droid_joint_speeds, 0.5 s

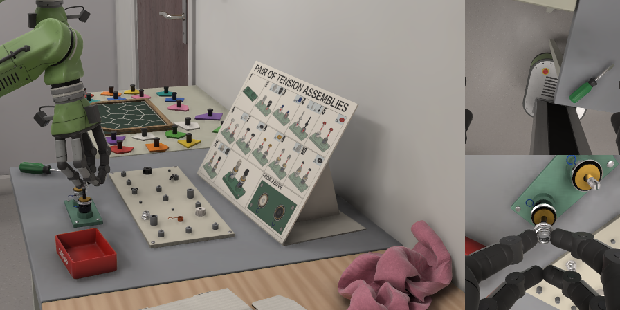R joints -7 -23 26 110 122 130 89, 398 -205 87, 18 -16 -97, 67 74 0, 9, tips 18 -11 146, 18 14 147, -18 7 146, -18 -7 146. L joints 0 -51 88 79 110 159 -148, 369 198 201, 0 0 -100, 20 -98 0, 126, tips 18 74 147, 18 -74 147, -18 -74 147, -18 74 147. Torso joints 802. Base. Camera 261 -1535 587, 28 90 -32, 96 -29 2

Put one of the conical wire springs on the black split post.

[0.00, 0.03, -0.09, -0.03, 0.09, -0.14, 0.11, 1.00, 0.000, 0.000, 0.000, 0.000, 0.000, 0.000, 0.000, 0.000, 0.000, 0.000, 0.000, 0.000, 0.00, 0.00, 0.00, 0.00, 0.00, 0.00, 0.00, 0.00, 0.000, 0.000, 0.000, 0.000, 0.000, 0.000, 0.000, 0.000, 0.000, 0.000, 0.000, 0.000, 0.000, 0.000, 0.000, 0.000]
